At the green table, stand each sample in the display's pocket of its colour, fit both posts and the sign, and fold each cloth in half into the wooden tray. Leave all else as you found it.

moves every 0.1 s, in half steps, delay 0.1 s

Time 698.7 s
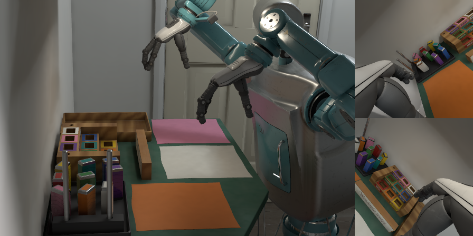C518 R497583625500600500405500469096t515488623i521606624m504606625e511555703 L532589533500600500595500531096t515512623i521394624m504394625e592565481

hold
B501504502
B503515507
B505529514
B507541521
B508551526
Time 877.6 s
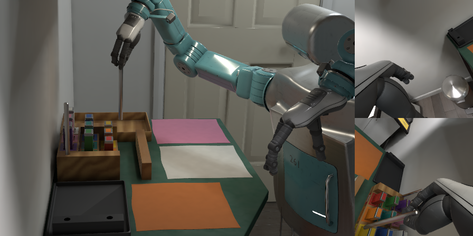C518 R465579612474596508469499405002t516538624i521558625m504551624e516586661 L559589471500600500588500547096t515512623i521394624m504394625e627565431

R486500564
R477500560
R463502550
R448504534
R438504517e472488475
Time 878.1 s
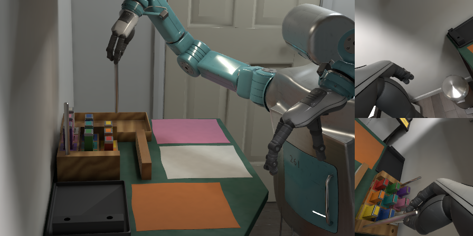C518 R458580627474596508470499405002t516538624i521558625m504551624e518586664 L559589471500600500588500547096t515512623i521394624m504394625e627565431

R436504503
R435504494502502501500
R435506489
R434504487
R434504487
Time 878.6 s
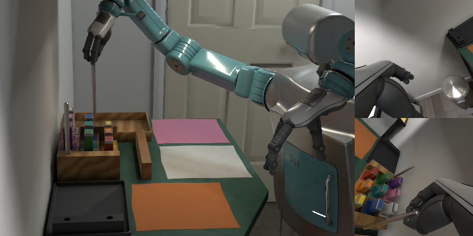C518 R441581627475596508469500405002t516538624i521558625m504551624e510582654 L559589471500600500588500547096t515512623i521394624m504394625e627565431

R439508485
R448512484
R462512488
R473510491
R485508494t502511497m500500501
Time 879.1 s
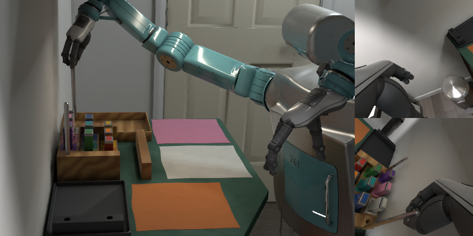C518 R428584624474596508469500405002t516538624i521558625m504551624e503576641 L559589471500600500588500547096t515512623i521394624m504394625e627565431

hold
R498500499
hold
hold
hold
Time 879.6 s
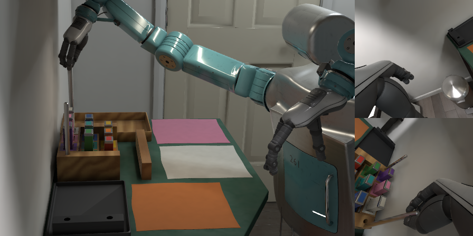C518 R427585623474596509469500405002t515538624i521558625m504551625e502576639 L559589471500600500588500547096t515512623i521394624m504394625e627565431

R500500500497500501500
R500502500496500500500
R500504500496500500500
R500504500496500500500
R500504500494500499500
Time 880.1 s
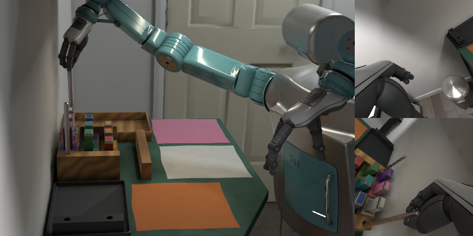C518 R427585623474596506469497405002t515538624i521558625m504551625e502577640 L559589471500600500588500547096t515512623i521394624m504394625e627565431

R500504500494500499500
R500504500496500500500
R500502500497500501500
R500502500497500501500
hold
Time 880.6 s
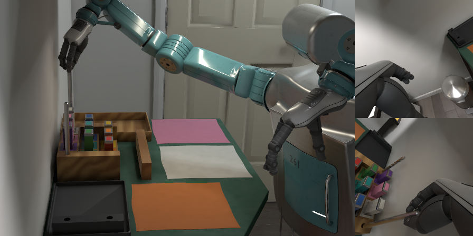C518 R426586623473596502469494405002t515538624i521558625m504551625e502578641 L559589471500600500588500547096t515512623i521394624m504394625e627565431

hold
Rt504511496i499487495m500499499
hold
hold
R500502500
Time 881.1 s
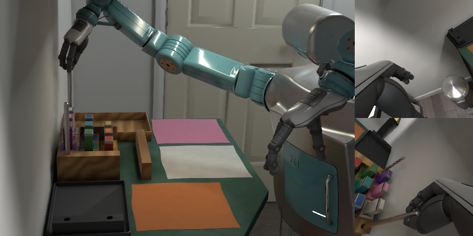C518 R426586623473596502469493405002t515537624i522558625m504551624e502579642 L559589471500600500588500547096t515512623i521394624m504394625e627565431

R502504501
R502504501
R500506500
R500506500
R500506500
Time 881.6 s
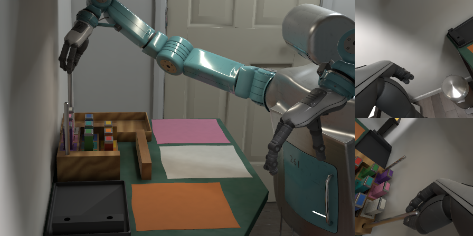C518 R427588623473596502469493405002t515537624i522558625m504551624e503580643 L559589471500600500588500547096t515512623i521394624m504394625e627565431

R500508500
R500510500
R500500500
hold
hold
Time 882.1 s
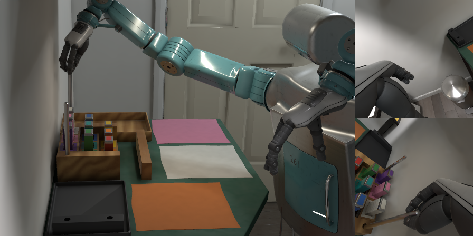C518 R427588623473596502469493405002t515538624i522558625m504551624e503581643 L559589471500600500588500547096t515512623i521394624m504394625e627565431

hold
Rm500501501
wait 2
R500500500
R500498500
R500496500499500497500m500499499
R500496500498500495500
R500498500
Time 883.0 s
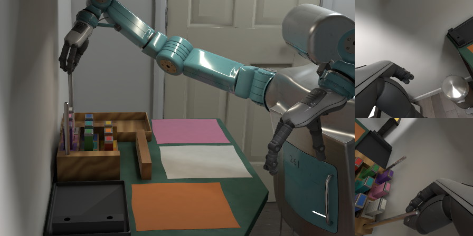C518 R427588623475597501469493405002t515537624i522558625m504551624e503580642 L559589471500600500588500547096t515512623i521394624m504394625e627565431

R500502500
R500506500
R500508500
R500510500
R500510500
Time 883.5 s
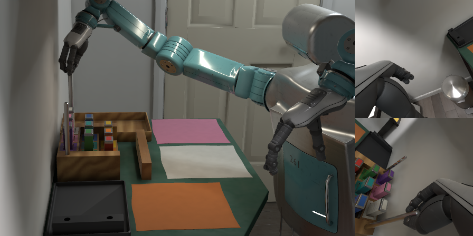C518 R427589623476597501469493405002t515537624i522558625m504551624e502580642 L559589471500600500588500547096t515512623i521394624m504394625e627565431

R500510500
R500510500
R500512500
R500512500
R500512500
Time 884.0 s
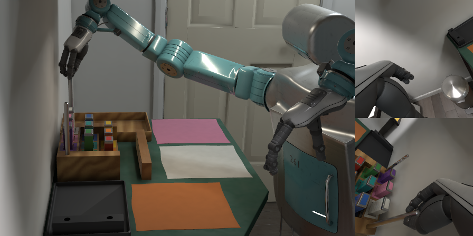C518 R427592623476597501469493405002t515537624i522558625m504551624e503582643 L559589471500600500588500547096t515512623i521394624m504394625e627565431

R500512500498500499500
R500512500
R500510500
R500510500
R500512500
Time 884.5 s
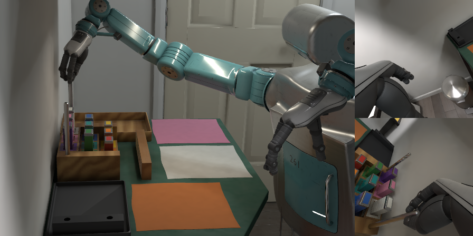C518 R427595623476597500469492405002t515537624i522558625m504551624e503585645 L559589471500600500588500547096t515512623i521394624m504394625e627565431

R500512500
R500512500
R500510500
R500510500
R500512500
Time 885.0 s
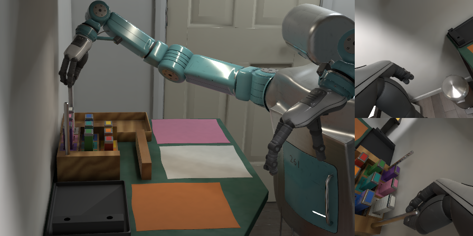C518 R427598623476597500468492405002t515537624i522558625m504551624e504587646 L559589471500600500588500547096t515512623i521394624m504394625e627565431

R500512500
R500512500
R502512501t505511497
hold
R500506500
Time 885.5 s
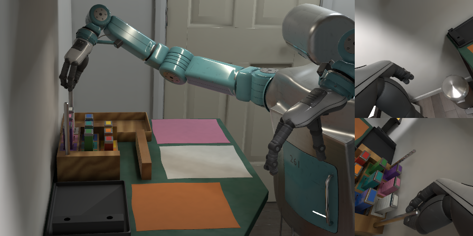C518 R427601623476597500469492405002t515537624i522557625m504551624e505589648 L559589471500600500588500547096t515512623i521394624m504394625e627565431

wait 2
Rt504510497i499489496
R497504501t502505498i499495498
Rt500499500i500501500
Rt500499500m500501500
R500502500t500498500i500502500m500502500
R500498500t500498500i500502500m500504500
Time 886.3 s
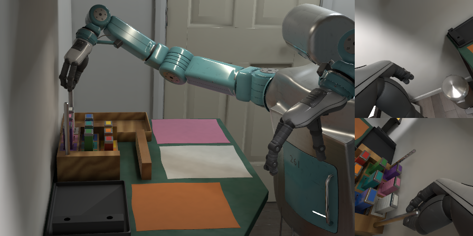C518 R427601623476597500469492405004t515536624i522559626m504551624e504589648 L559589471500600500588500547096t515512623i521394624m504394625e627565431

R500488500t500496500i500504500m500505500
R500480500t500491500i500509500m500514501
R500470500m500514501
R500462500t500494500i500505500
R504458500
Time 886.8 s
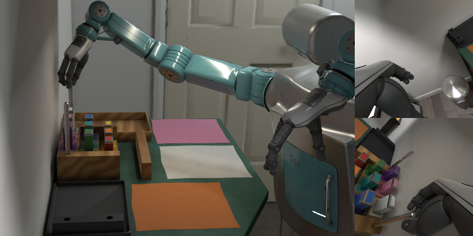C518 R427597623476597500469492405023t515528624i522567625m504564625e504586646 L559589471500600500588500547096t515512623i521394624m504394625e627565431

R509460499
R514464502
R518472503i499500500
R514484504
hold
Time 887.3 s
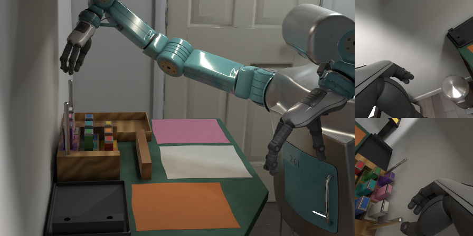C518 R430587623476597500469492405028t515526624i521569625m504568625e503581644 L559589471500600500588500547096t515512623i521394624m504394625e627565431

hold
hold
B498501495
B494506482
B488512465
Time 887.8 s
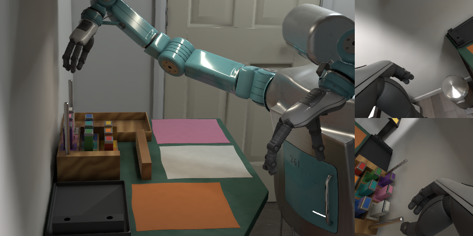C518 R431587626476597500468492406028t515525624i521569625m504568625e504581645 L558589472500600500589500546096t515512623i521394624m504394625e627565431

B482517450
B479520441
B479521438
B480519442
R499500497 B483516452
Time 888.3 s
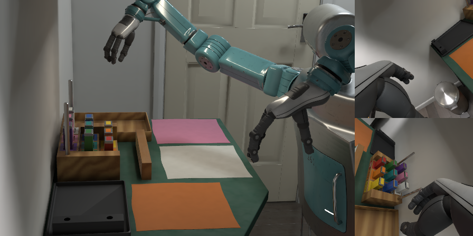C518 R460586659476597505449492414028t515525624i521569625m504568625e533581662 L554589483500600500596500527096t515512623i521394624m504394625e613564429

B489511468
B496505486
hold
hold
hold
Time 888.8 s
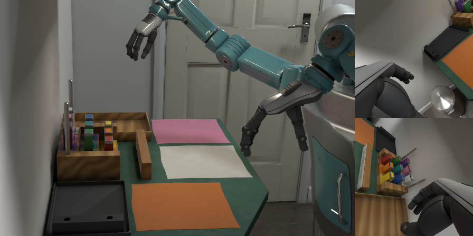C518 R473587670477597507442492419028t515525624i521569625m504568625e550581669 L552589487500600500598500519096t515512623i521394624m504394625e605565429

hold
hold
Rt500505500i500504500m500505500
Rt500507500i500507501m501506501
Rt500508500i499507501m501507502
Rt501509499i500507501m500507502
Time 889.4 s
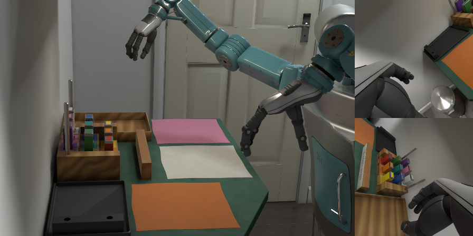C518 R473586670477597507442492419028t515529624i521572626m504572625e549581669 L552589487500600500598500519096t515512623i521394624m504394625e605565429

Rt501509498i500507500m500507501
Rt502510498i500507500m500507501
Rt502509498i500507500m500507501
Rt501508498i500507500m500507501
Rt501508498i500506500m500508501
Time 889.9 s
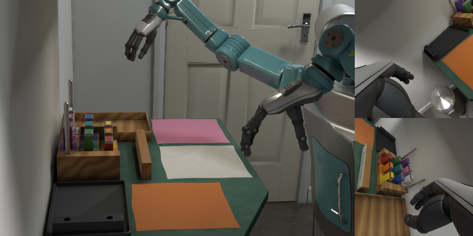C518 R473586670477597507442492419025t517543622i520583627m504583628e549581669 L552589487500600500598500519096t515512623i521394624m504394625e605565429

Ri500505500m500508500
Ri500504500m500508500
Ri500503500m500507500
R501500498i500505500m500511498
R502504490498504499500m500510498
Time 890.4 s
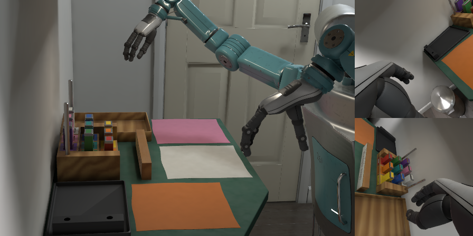C518 R473586670477597507442492419028t518550620i521591627m504595628e549581669 L552589487500600500598500519096t515512623i521394624m504394625e605565429

R505510478497510501500i500505500m500509498
R509516465496514500500i500505500
R512520453493518501500i500506499m500502499
R514526443491522501500i501508498
R516528437489524500500
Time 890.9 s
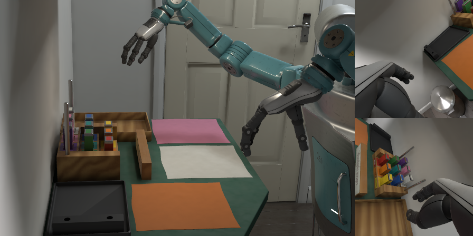C518 R475589663477597507435490425037t518550620i521600626m504606626e554588674 L552589487500600500598500519096t515512623i521394624m504394625e605565429

R515528435489524500500
R516528433489524500500
R516530433489526500500i500502499
R518530434489526500500
R517528435489524500500
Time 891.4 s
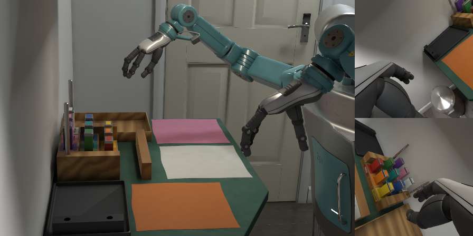C518 R479597646478598504419484443040t518550620i521604625m504606625e563593680 L552589487500600500598500519096t515512623i521394624m504394625e605565429

R515528435488524502500
R515528435488526502500
R515528435489526500500
R515532435491524501500e484506491
R514534436491522501500
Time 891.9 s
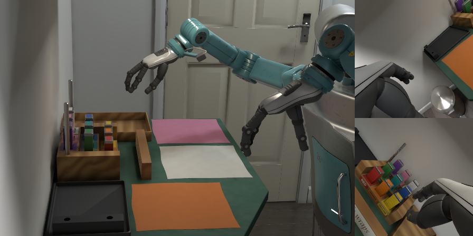C518 R483605628478598500408479466039t518550620i521602625m504606625e564595680 L552589487500600500598500519096t515512623i521394624m504394625e605565429

R515538439492520499500
R515542441492518499500
R511550448494514499500
R508556456496510500500
R506556466
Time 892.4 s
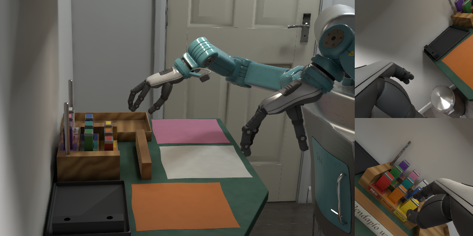C518 R487615612478597497404478484039t518550620i521602625m504606625e557599676 L552589487500600500598500519096t515512623i521394624m504394625e605565429

R505548474500502500500
R503536482
R500524489
R500512496
hold
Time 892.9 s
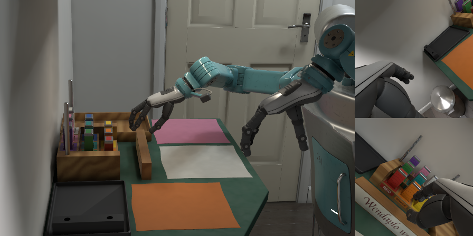C518 R488627605478597497404477486039t518550620i521602625m504606625e555604674 L552589487500600500598500519096t515512623i521394624m504394625e605565429

hold
R503510499
R505522498
R503530499
R502532501
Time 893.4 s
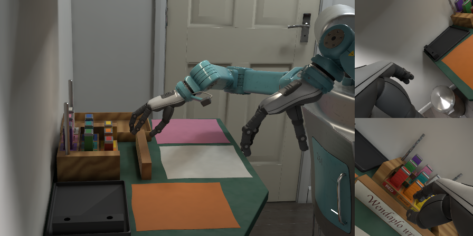C518 R489630605478597497404477486039t518550620i521602625m504606625e555605674 L552589487500600500598500519096t515512623i521394624m504394625e605565429

R500534500
R500536500
R498530499
R497524501
R496518500
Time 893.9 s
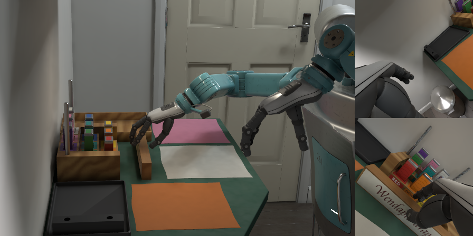C518 R489638605478597497404478486039t518550620i521602625m504606625e557608674 L552589487500600500598500519096t515512623i521394624m504394625e605565429

R496514500
hold
hold
Ri500506498
hold
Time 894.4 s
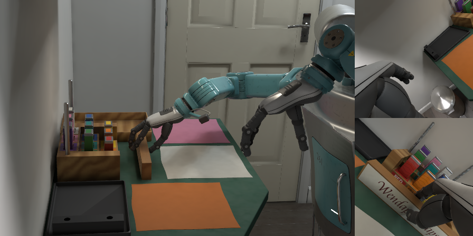C518 R488641605478597497404477486039t518550620i521602625m504606625e557609674 L552589487500600500598500519096t515512623i521394624m504394625e605565429

Rt502506497i500506498m500493500
Ri501496501m500486501
Ri501493502m500486501
Rt501504498i500492503m500487500
Rt500502498i500491502m500491499
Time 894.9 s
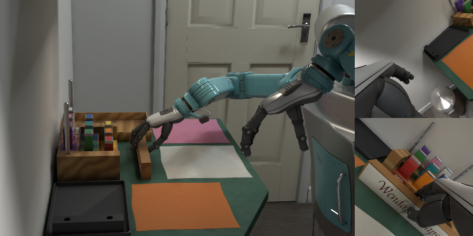C518 R488641605478597497404478486029t520555618i522603625m504594626e557609674 L552589487500600500598500519096t515512623i521394624m504394625e605565429

Rt499500499m500489499
Rt499500499i500496501m499487499
Rt499502498i500496500m499487498
Rt499506496m500487498
Rt500511495m500487498
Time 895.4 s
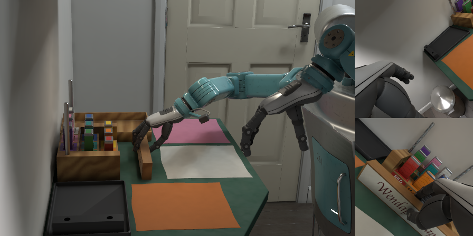C518 R488641605478597497404477486024t519551619i522594627m503587626e557609674 L552589487500600500598500519096t515512623i521394624m504394625e605565429

Rt501516492i500496500m501487498
hold
Rt499505498i499494500m501498500
Rt499508497i499493500
R500498500t500512494
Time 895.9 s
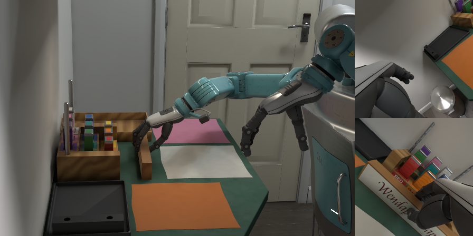C518 R488641605478597497404478486021t518553619i522590627m504588626e557609674 L552589487500600500598500519096t515512623i521394624m504394625e605565429

R500494500t500514493
R498490499
R498482499e497488501
R500474500
R500466500
